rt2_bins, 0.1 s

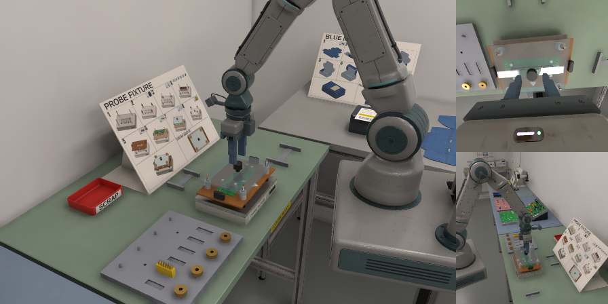R 447 -79 146, 0 -1 -100, -23 -97 1, 44. Base. Camera 204 920 725, 23 -84 -48, -97 -26 0

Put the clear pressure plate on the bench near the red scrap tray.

0 128 128 122 130 127 126 153 128 128 128
